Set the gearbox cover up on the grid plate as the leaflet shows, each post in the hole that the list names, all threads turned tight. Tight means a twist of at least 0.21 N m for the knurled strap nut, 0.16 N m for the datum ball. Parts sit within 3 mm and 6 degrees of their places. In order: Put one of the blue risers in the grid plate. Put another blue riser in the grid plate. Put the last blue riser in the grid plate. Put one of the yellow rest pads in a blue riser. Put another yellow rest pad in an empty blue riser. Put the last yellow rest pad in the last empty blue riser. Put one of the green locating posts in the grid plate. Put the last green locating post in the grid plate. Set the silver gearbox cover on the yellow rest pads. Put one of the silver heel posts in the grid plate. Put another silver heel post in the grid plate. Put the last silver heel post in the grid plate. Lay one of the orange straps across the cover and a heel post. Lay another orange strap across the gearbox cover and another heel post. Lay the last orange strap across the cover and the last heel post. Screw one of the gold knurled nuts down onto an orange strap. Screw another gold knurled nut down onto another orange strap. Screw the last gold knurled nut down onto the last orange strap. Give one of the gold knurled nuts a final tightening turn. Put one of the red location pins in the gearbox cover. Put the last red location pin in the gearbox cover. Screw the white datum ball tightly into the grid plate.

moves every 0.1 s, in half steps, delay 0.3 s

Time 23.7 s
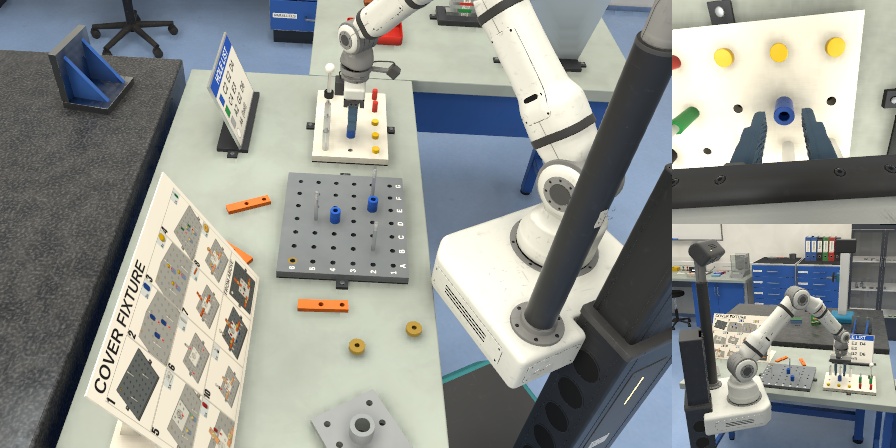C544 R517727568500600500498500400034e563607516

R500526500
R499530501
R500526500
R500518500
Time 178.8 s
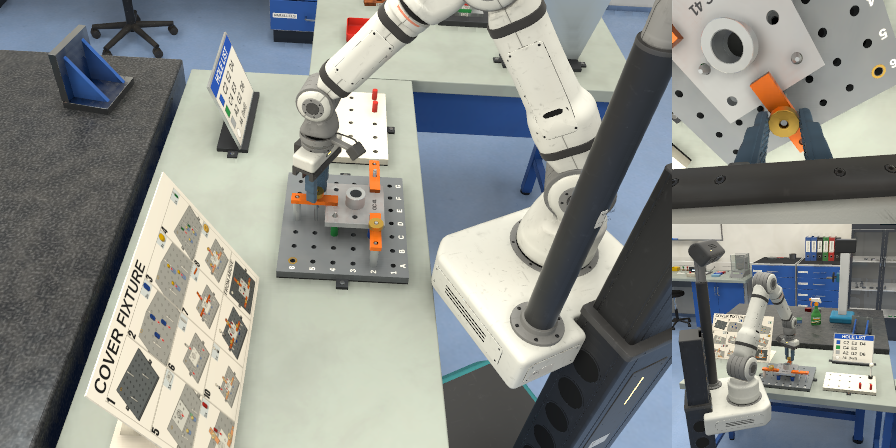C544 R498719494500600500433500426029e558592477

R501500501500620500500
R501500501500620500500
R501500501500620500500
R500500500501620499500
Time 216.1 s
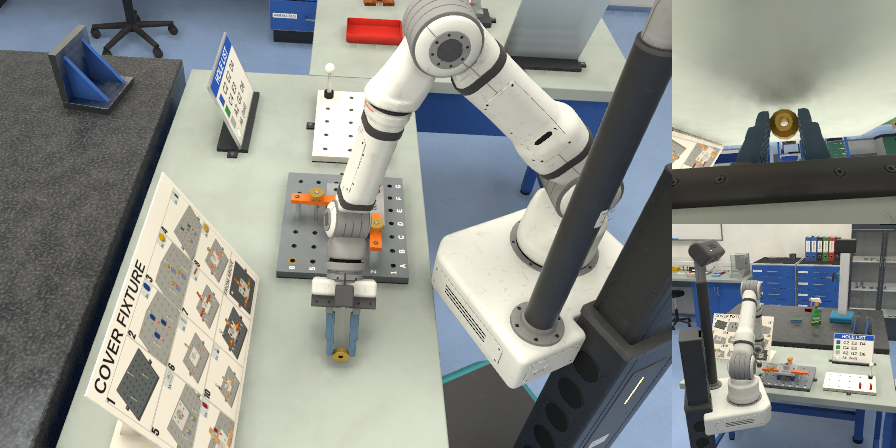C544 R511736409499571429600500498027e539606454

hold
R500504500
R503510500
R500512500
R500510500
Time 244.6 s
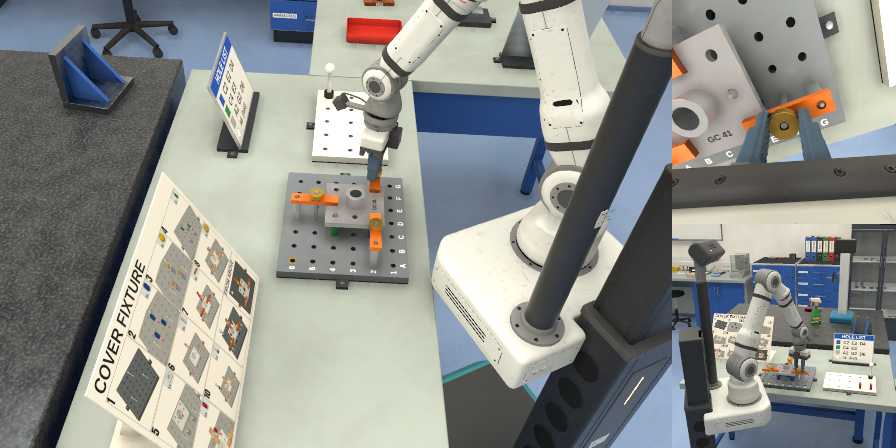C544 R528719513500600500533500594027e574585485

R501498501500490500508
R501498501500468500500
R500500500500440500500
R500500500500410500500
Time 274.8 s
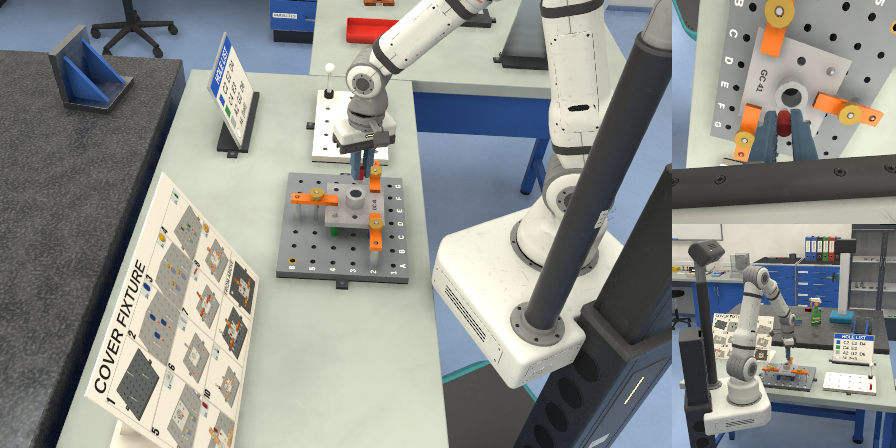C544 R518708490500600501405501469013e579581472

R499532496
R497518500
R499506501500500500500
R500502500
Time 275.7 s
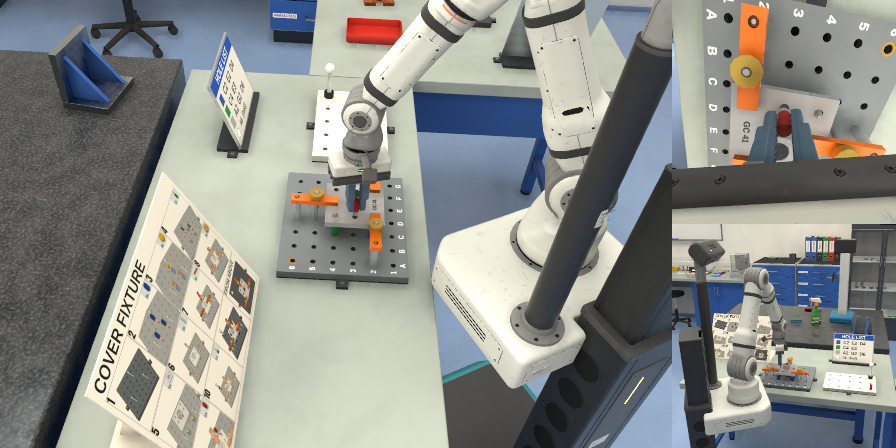C544 R517717483500600500403500476013e571584471

R500504500
R500506500
R500506500
R500504500
R500504500
R500504500
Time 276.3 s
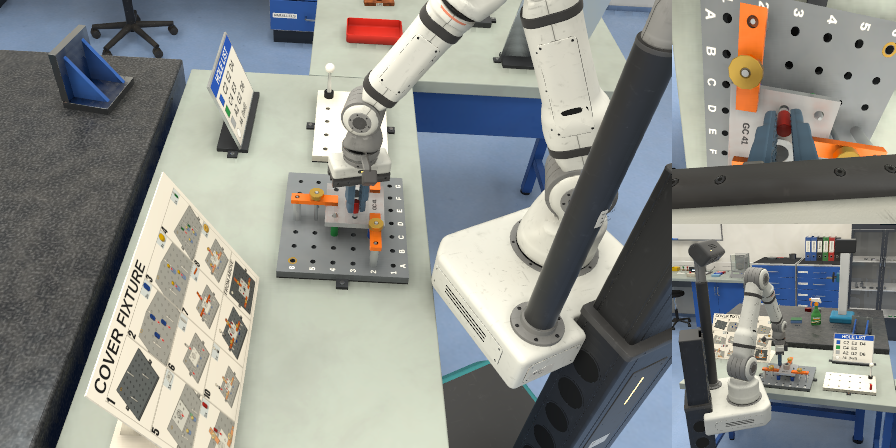C544 R517718483500600500403500476013e571584471

R500506500
R500508500
R500508500
R500508500
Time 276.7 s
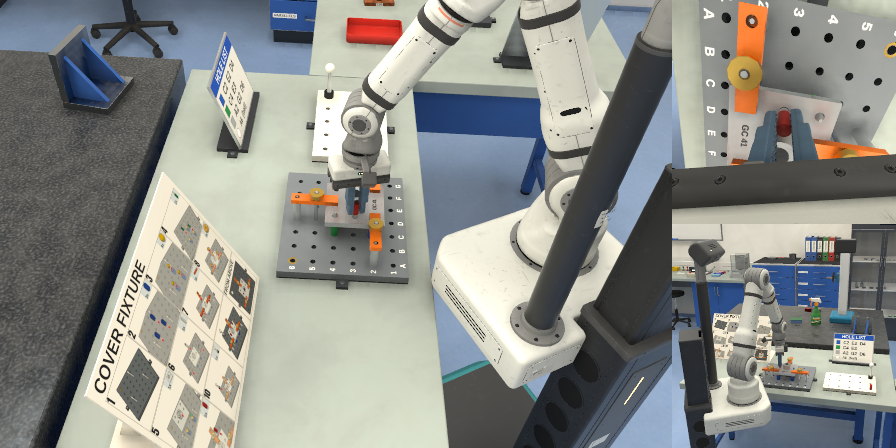C544 R517719483500600500403500476013e570584471

R500508500
R500508500
hold
hold
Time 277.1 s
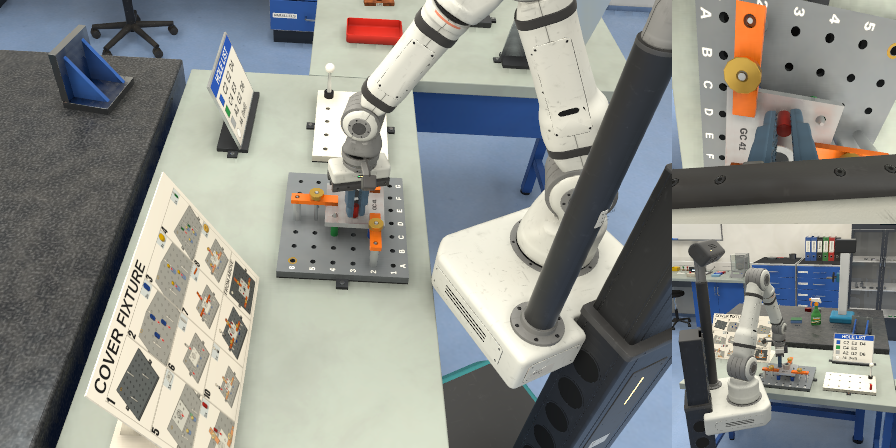C544 R517721483500600500403500476013e568585472

hold
R500502500500500500510
hold
hold
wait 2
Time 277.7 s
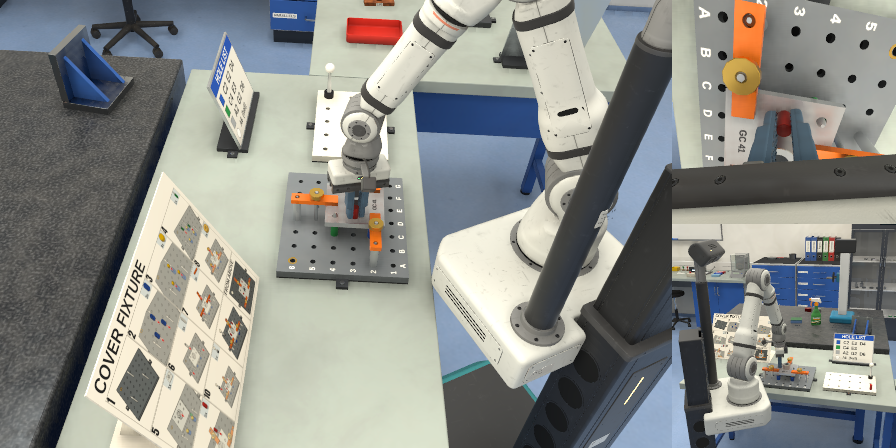C544 R517721483500600500403500476013e568586472

hold
R500488500
R500472500
R502460511500496500500
R504456531500492500500
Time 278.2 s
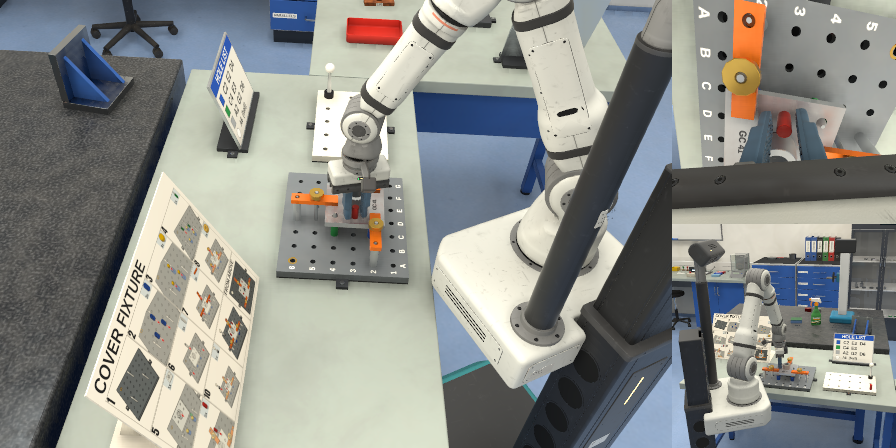C544 R517722483500600500403500476023e567586472

R506464562500482500500
R512478595500472500500
R514490618500466500500
R514498626501462499500
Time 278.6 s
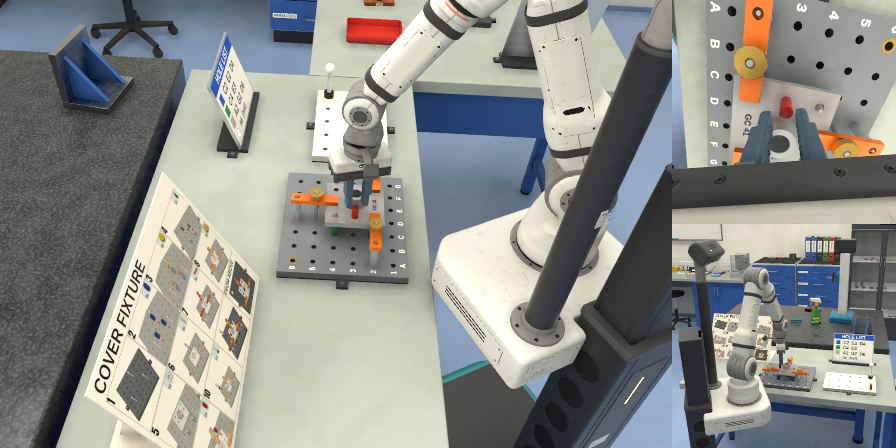C544 R518714486500600500404500474023e573583472

R515502628501462499503
R515504628501462499500
R515506631500462500500
R514508629501462499500
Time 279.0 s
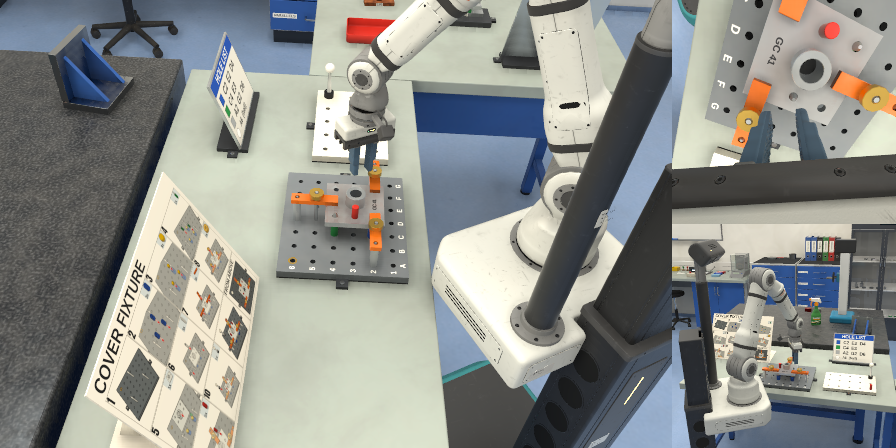C544 R520711509500600499413499452023e575583481

R514510629503462500500
R515512628503462500500
R515514628500462500500
R515516628500462500500
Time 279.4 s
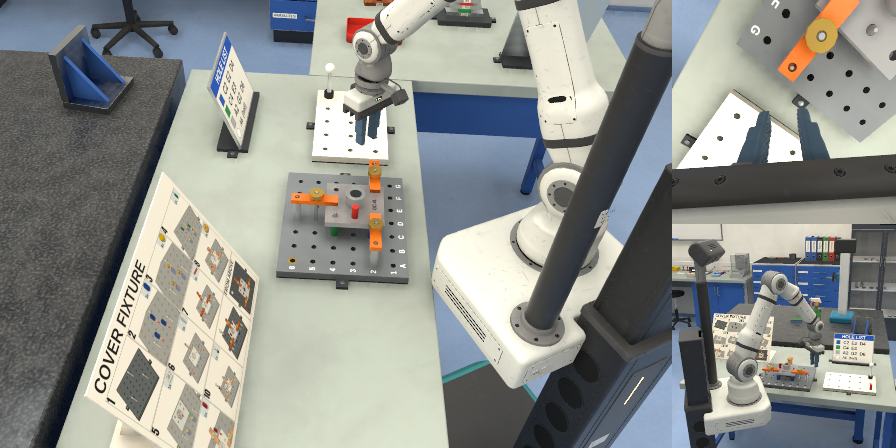C544 R524712537500600499429499429026e574588494

R514518629503462500500
R514518629503462500500
R514520626501462499500
R514524626501462499500
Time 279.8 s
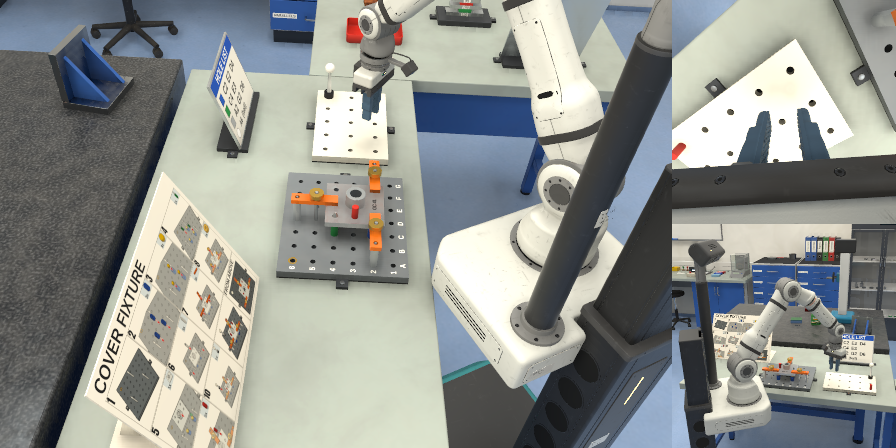C544 R527715567500600499455499411026e572599514

R513526619501464501500
R512530607501468501500
R510530581503476500500
R504530551501484499500
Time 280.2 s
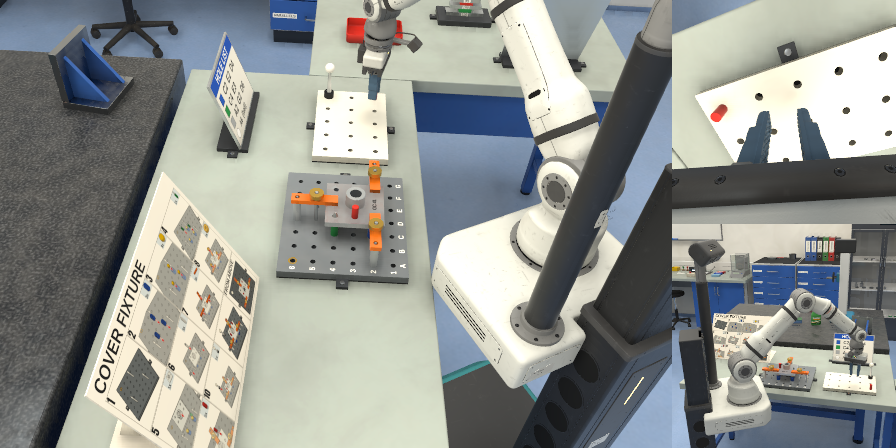C544 R531720594500600499481499402026e572613530

R502524526
R501518510501498501500
R499510501
R499502499
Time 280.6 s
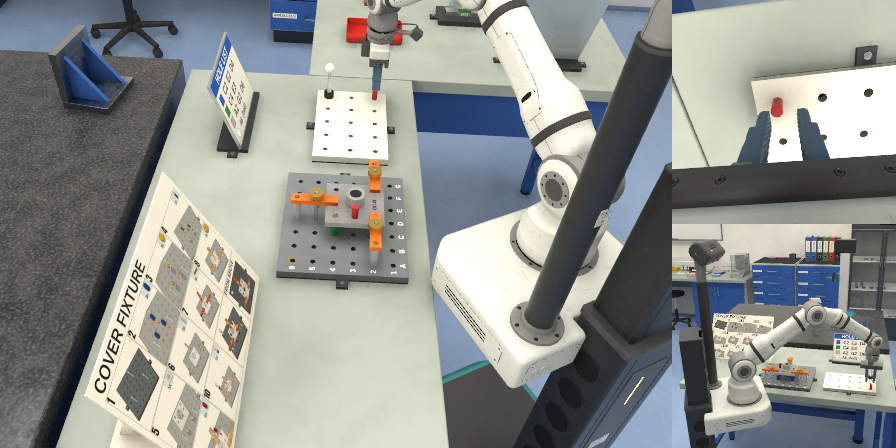C544 R532726609500600499497499400026e571624538

hold
hold
R501512499
R500524497
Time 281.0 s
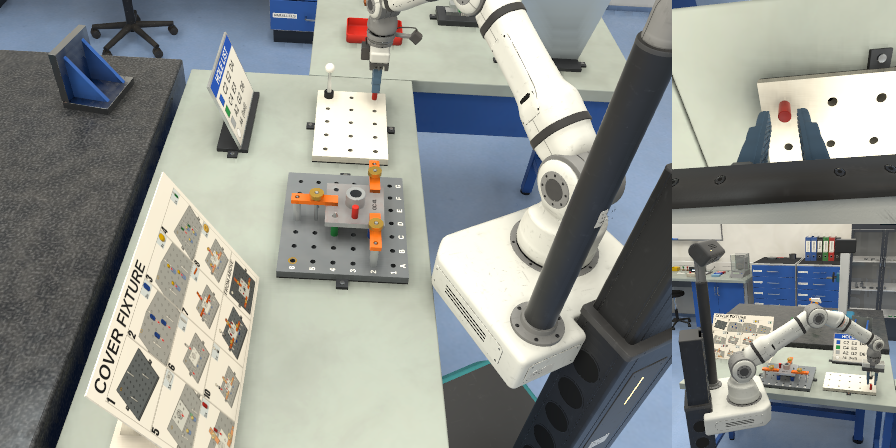C544 R532728610500600500498500400026e571625538

R500528500
R500522500
R500516500
R501510499
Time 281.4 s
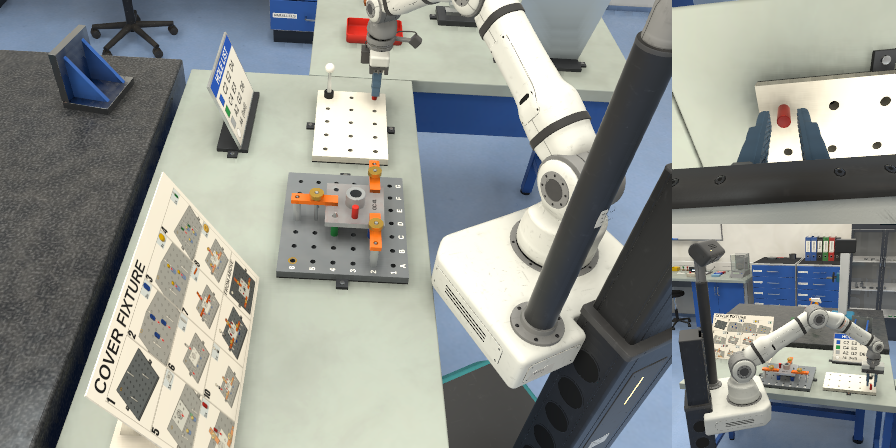C544 R532731610500600500498500400026e571626539

hold
R500500500
R500498500500500500481
hold
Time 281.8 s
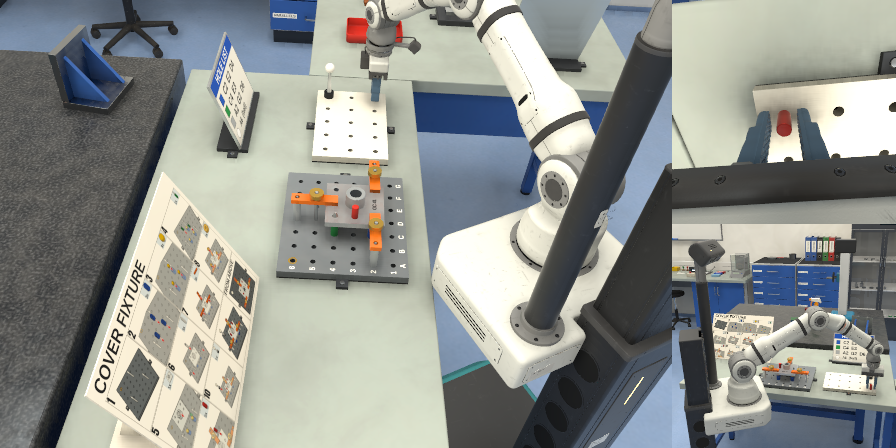C544 R533734610500600500498500400026e570628540

hold
R500500500
hold
hold
hold
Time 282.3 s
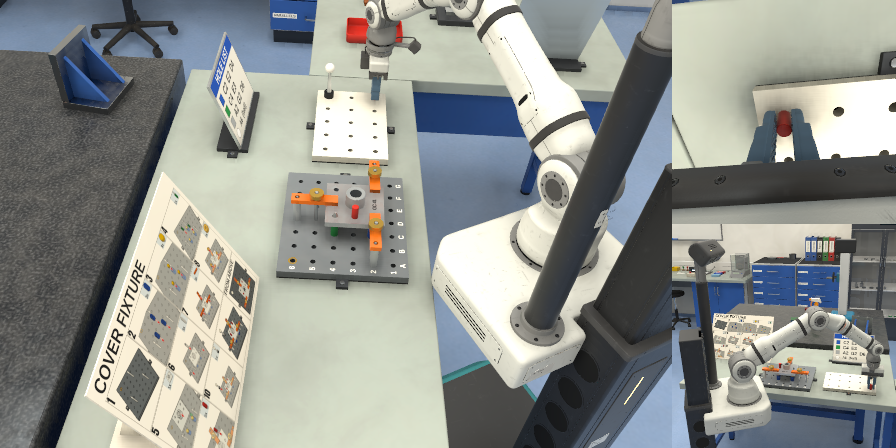C544 R532734610500600500498500400013e570628540

hold
hold
hold
R499502499
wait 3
R500488500
R500474500
R500460500
R500456494
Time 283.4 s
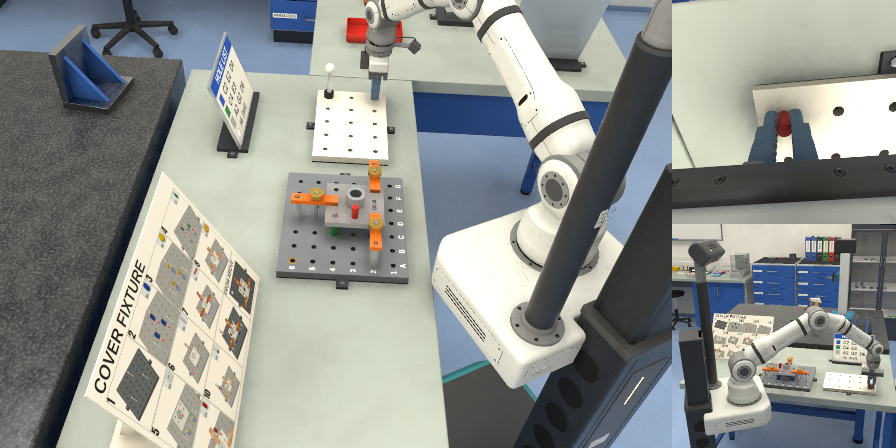C544 R532734610500600500497500400013e570628540

R494454470
R487452439
R478456403
R473464383
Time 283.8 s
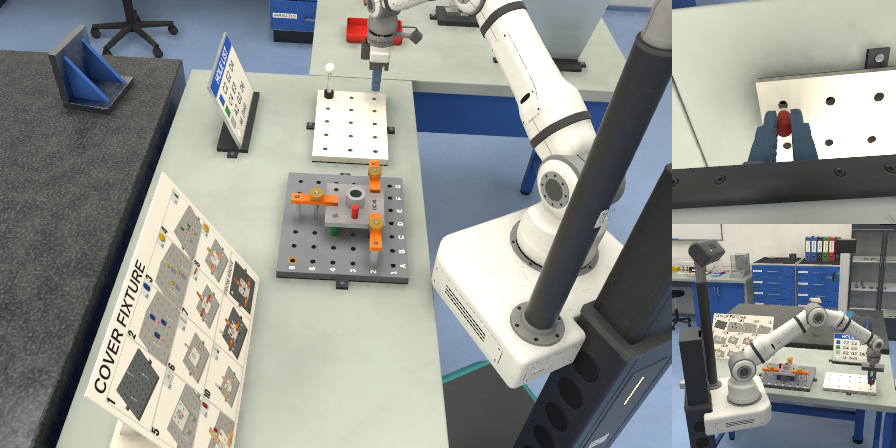C544 R532726609500600500497500400013e571624538

R471472372
R471476369
R471480369
R471482369
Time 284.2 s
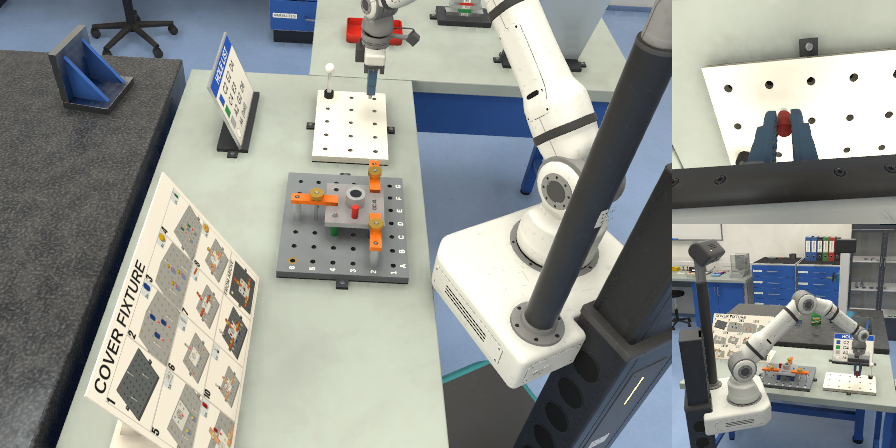C544 R526717584500600500498500400013e570606521

R471484369
R471486369
R469490370
R469492370
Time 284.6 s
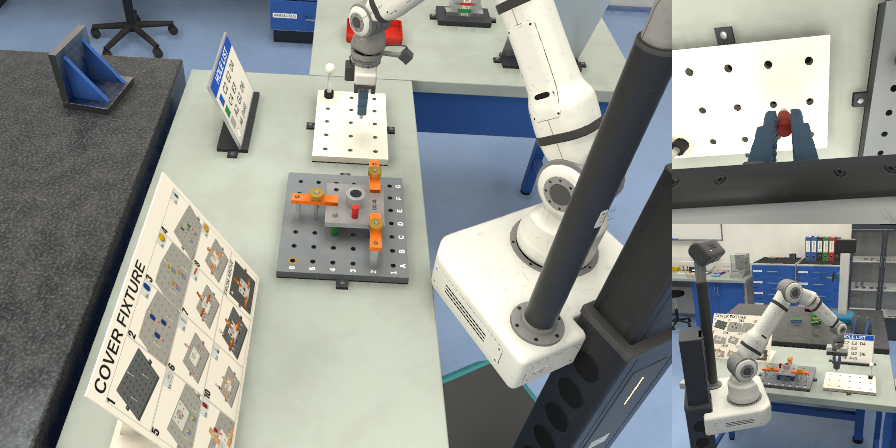C544 R520713556500600500497500400013e570595505

R468494369
R471498369
R472506379
R476512394
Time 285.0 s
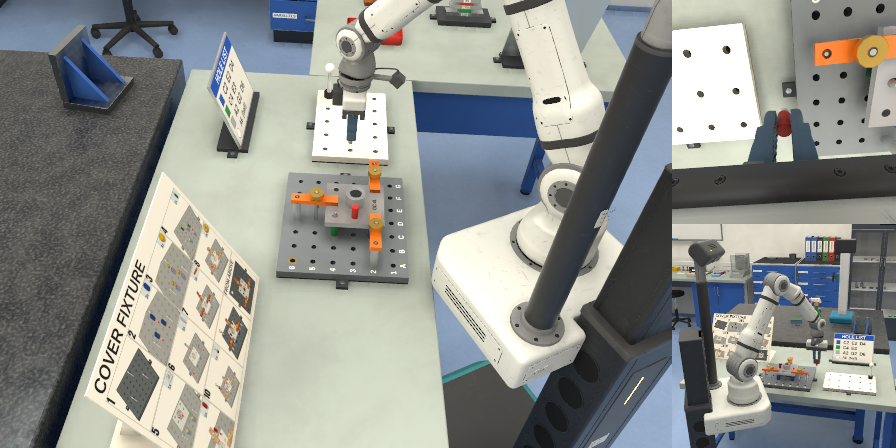C544 R514712532500600500497500400013e569590494

R482518424
R489522453
R494520479
R497514494
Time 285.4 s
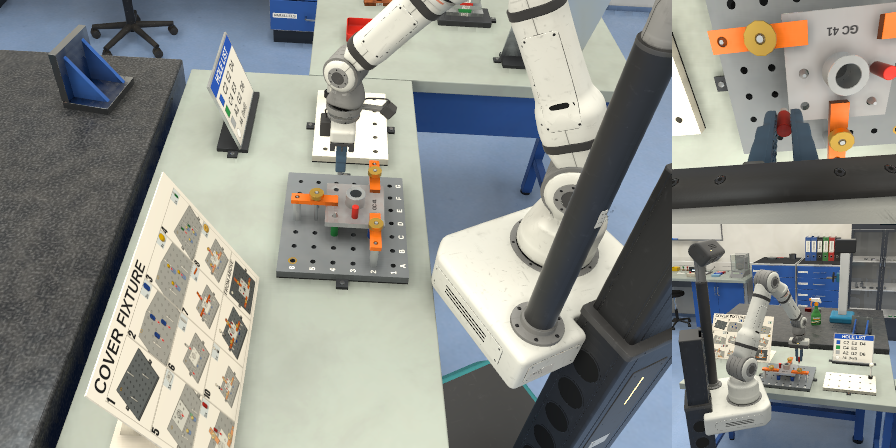C544 R509713508500600500497500400013e568587482

hold
R500502500
hold
hold
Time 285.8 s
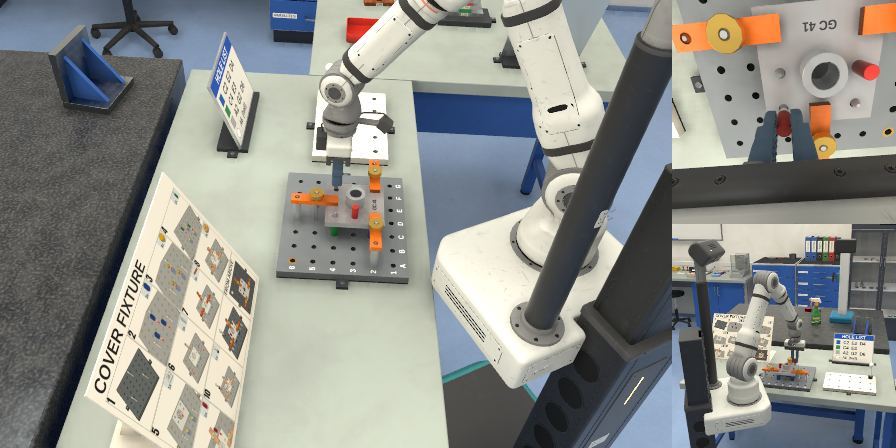C544 R508717503500600500497500400013e565588481

hold
R501502501
R501504501
R500504500
R500504500
R500504500
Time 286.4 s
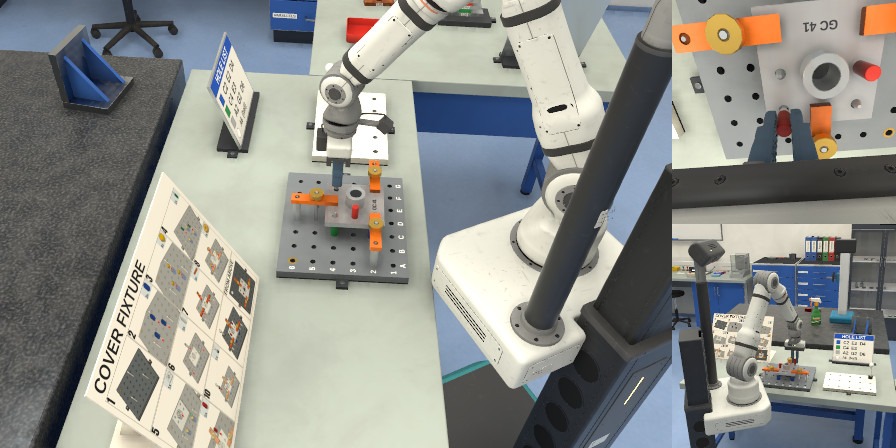C544 R508718504500600500497500400013e564589481

R500504500
R500506500
R500508500
R500508500
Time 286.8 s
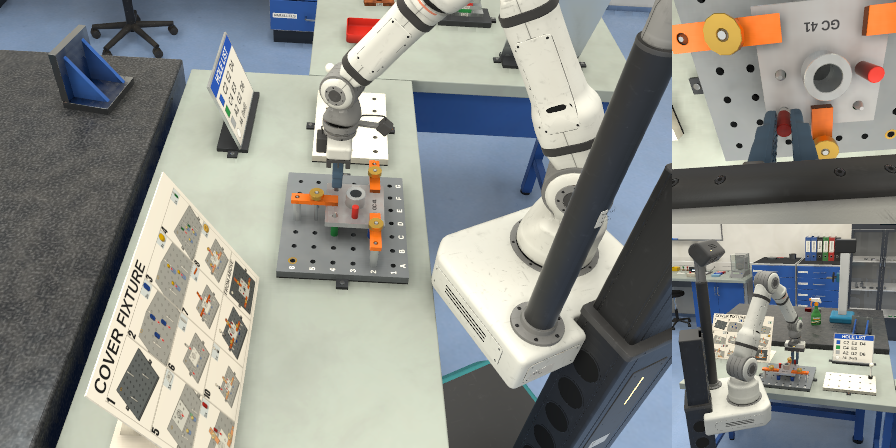C544 R508719504500600500497500400013e564589481

R500508500
R500508500
R500508500
hold
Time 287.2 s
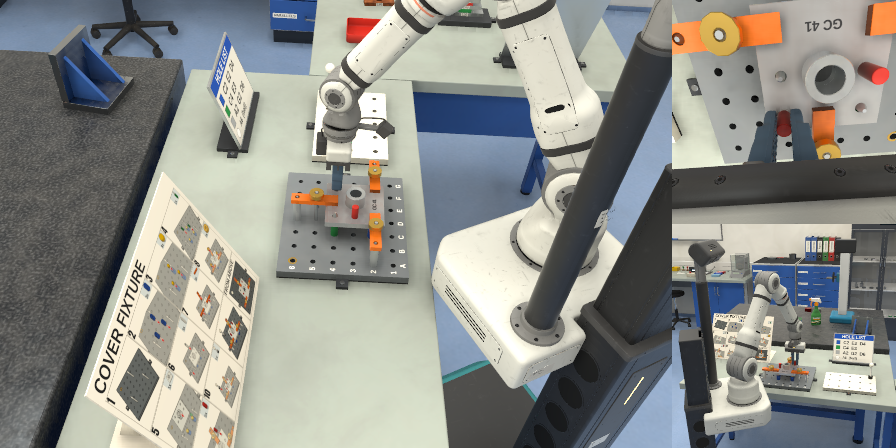C544 R508720504500600500497500400013e563590482

R500504500
hold
hold
R500500500
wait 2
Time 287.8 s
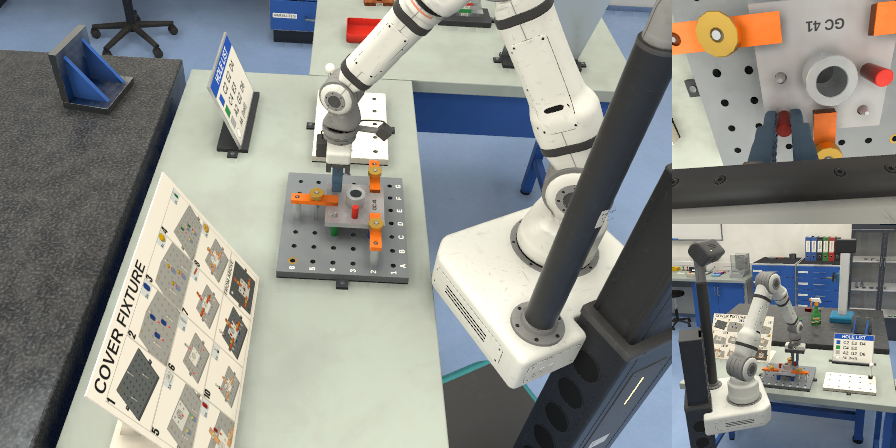C544 R508721504500600500497500400013e562590482

hold
R500500500500500500510
hold
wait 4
R500492500
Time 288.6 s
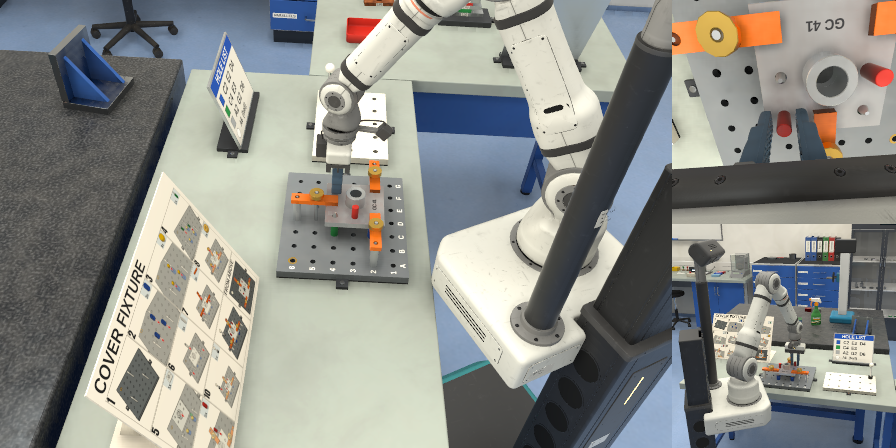C544 R508721504500600500497500400023e562590482

R500476500
R500460508500496500500
R499452531500488500500
R496454564500478500500
R495462597500466500500
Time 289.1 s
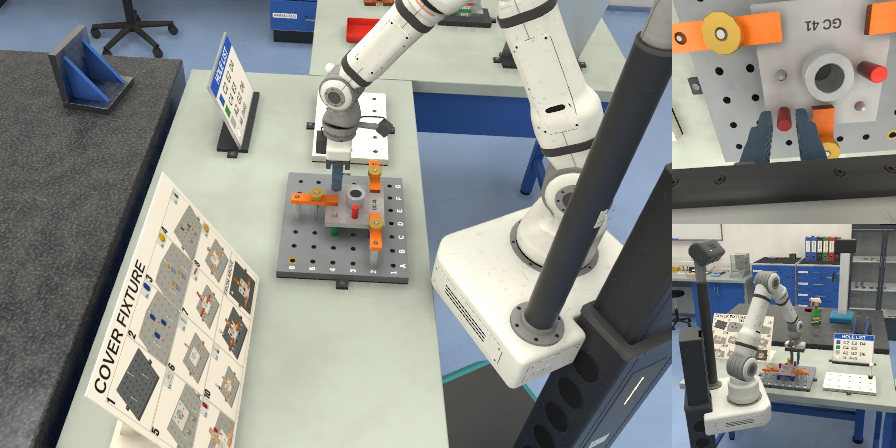C544 R508717504500600500499500400023e565589481

R493470621500458500500
R494478631501454499500
R494484634501454499514
R492486633501454499500
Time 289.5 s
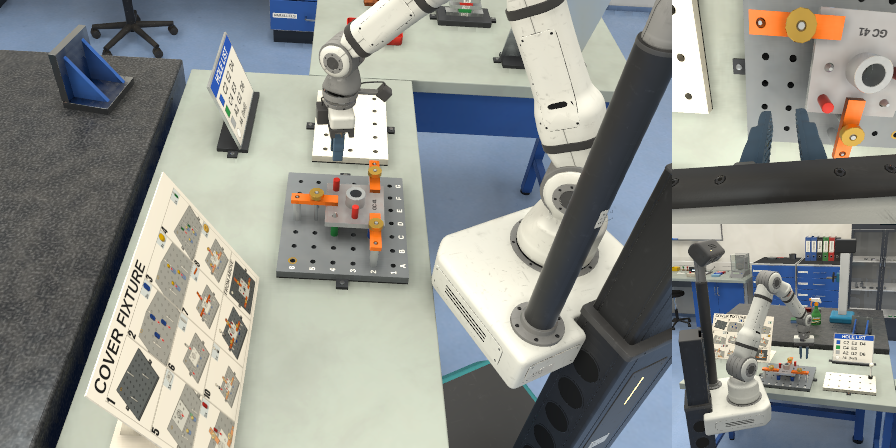C544 R507708523499600499521500402023e568589488

R492490633500452500500
R492492633501452501500
R492494636501454501500
R492496636503452500500
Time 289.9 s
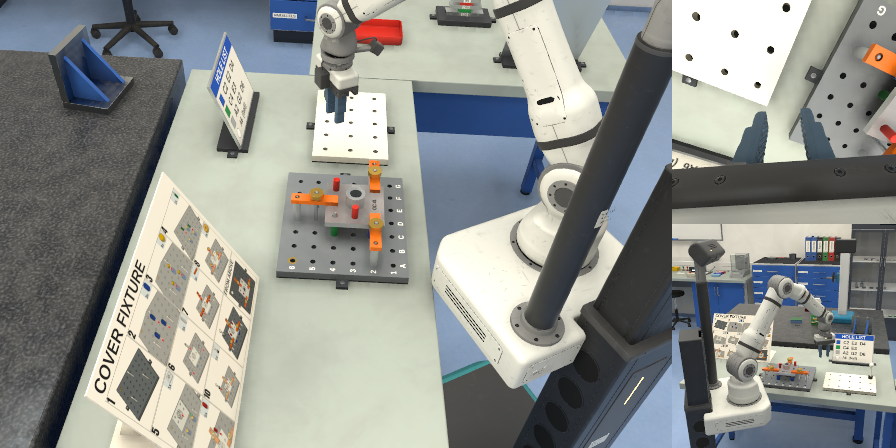C544 R505705552500600499554499416037e565596502

R492500633501452499500
R492502633500452500500
R492506630501454501500
R491512620501458501500
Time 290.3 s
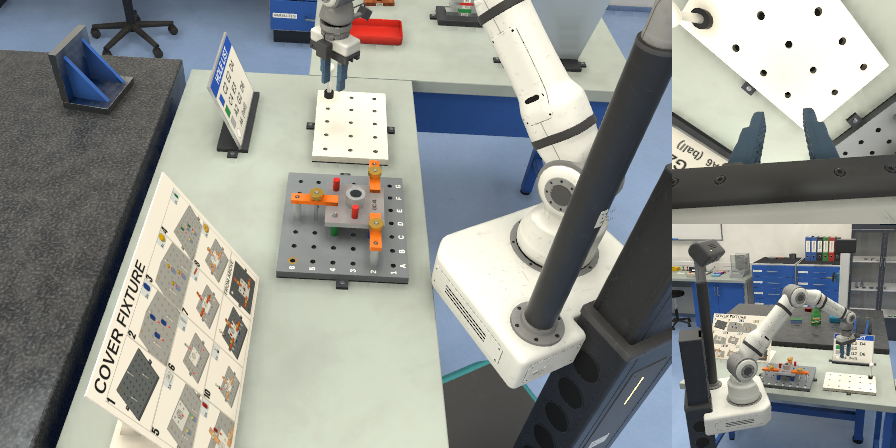C544 R504704580500600499579499439037e561609518

R494518599501466501500
R496524566501476501500
R497524535503486500500
R497516514
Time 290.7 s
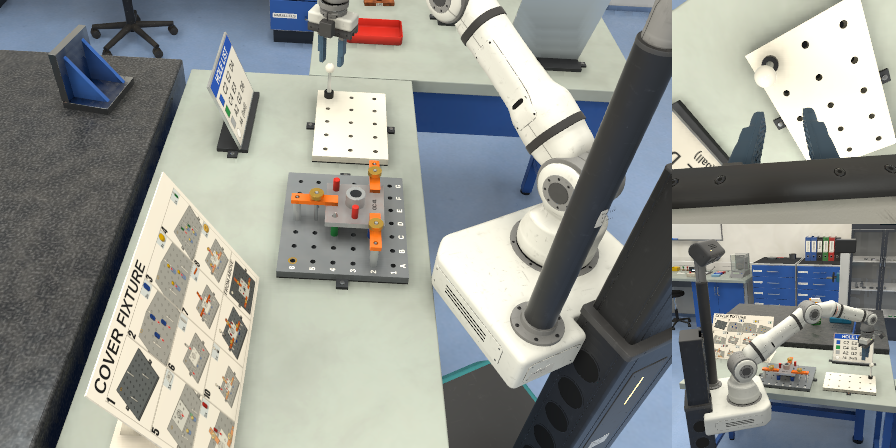C544 R503705603500600499593500463037e559624530

R497510503
R500506500
hold
hold
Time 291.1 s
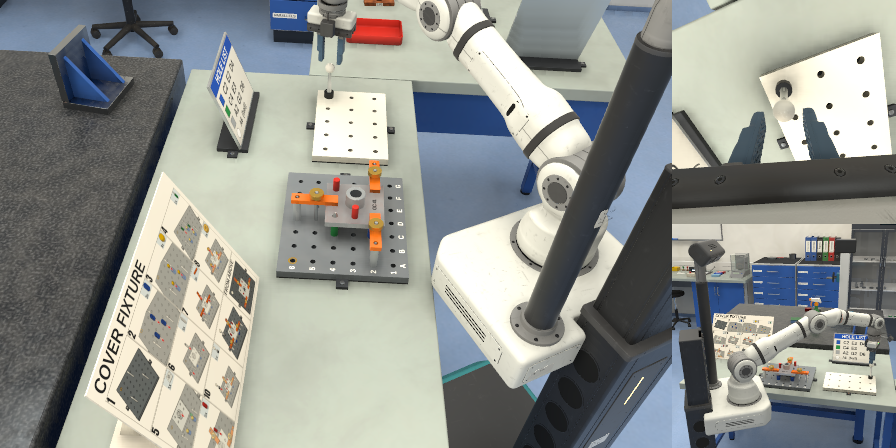C544 R502710611500600500596500472037e557637537

R500512500
R499526499
R499534499
R501528499
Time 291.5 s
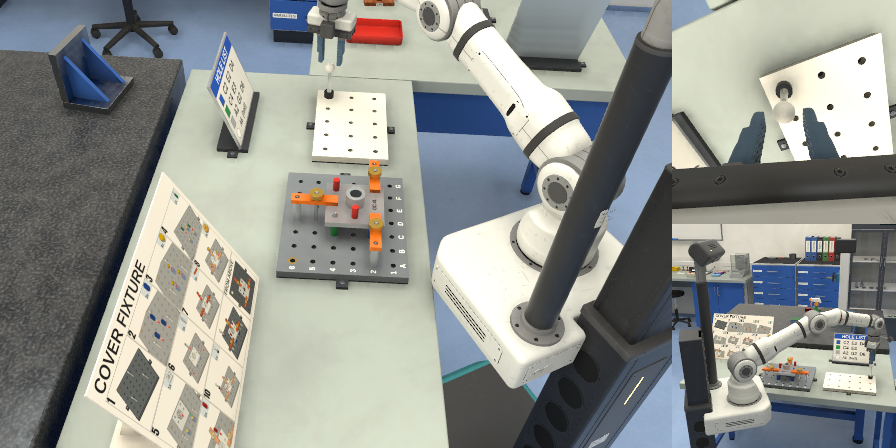C544 R502711611500600500596500472037e557637537

R501518499
R500510500
R500506500
hold
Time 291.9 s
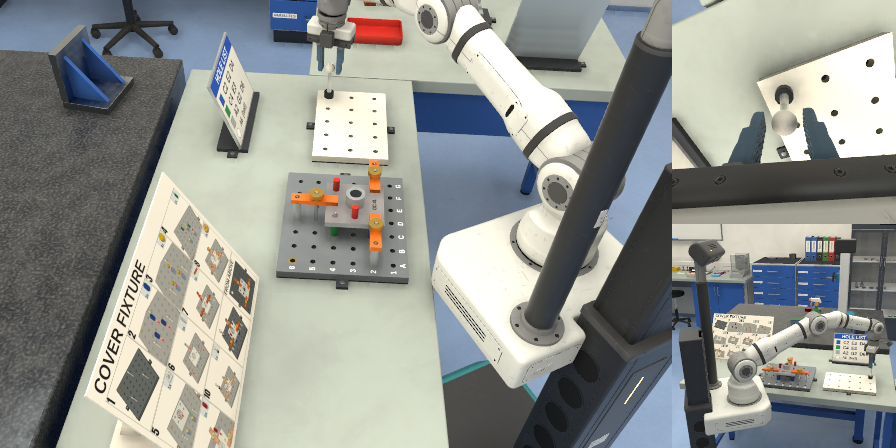C544 R502717610500600500596500472037e556639537

hold
R500498500500498500477
hold
hold
